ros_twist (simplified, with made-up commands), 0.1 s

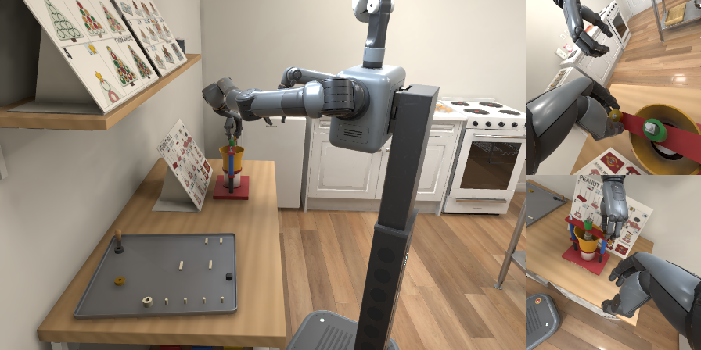R 514 -257 273, -32 13 -94, 83 51 -21, 40, tips 17 18 124, 26 75 125, 6 75 124, -15 75 121. L 634 -76 228, 0 0 -100, 21 98 0, 23, tips 16 -24 124, 25 -64 125, 6 -64 125, -13 -42 57. Base. Camera -257 1271 739, 44 -81 -40, -87 -49 3

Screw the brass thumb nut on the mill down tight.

right_twist: {linear: {x: 0.000, y: 0.000, z: 0.000}, angular: {x: 0.00, y: 0.00, z: 0.00}}
right_gripper: {position: 0.040}
right_thumb: {thumb_x: 0.000, thumb_y: 0.000, thumb_z: 0.000}
right_index: {index_x: 0.000, index_y: 0.000, index_z: 0.000}
right_middle: {middle_x: 0.000, middle_y: 0.000, middle_z: 0.000}
right_ring: {ring_x: 0.000, ring_y: 0.000, ring_z: 0.000}
left_twist: {linear: {x: 0.011, y: -0.002, z: 0.000}, angular: {x: -0.05, y: 0.02, z: 1.51}}
left_gripper: {position: 0.026}
left_thumb: {thumb_x: 0.008, thumb_y: 0.016, thumb_z: 0.002}
left_index: {index_x: 0.000, index_y: 0.000, index_z: 0.000}
left_middle: {middle_x: 0.000, middle_y: 0.000, middle_z: 0.000}
left_ring: {ring_x: 0.000, ring_y: 0.000, ring_z: 0.000}
cmd_vel: {linear: {x: 0.000, y: 0.000}, angular: {z: 0.00}}
